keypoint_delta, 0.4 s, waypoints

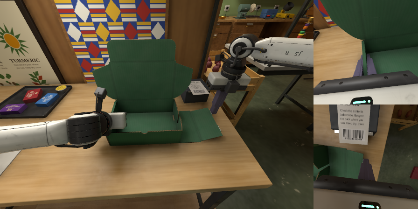R 244 367 397, -4 100 2, 100 4 5, 0. L -168 382 379, -4 63 77, 100 0 5, 10. Base. Camera 1183, 0 64 76, 100 0 0

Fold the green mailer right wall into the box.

R503473486438482523436492523 L502505500495497502504497503 B500500500
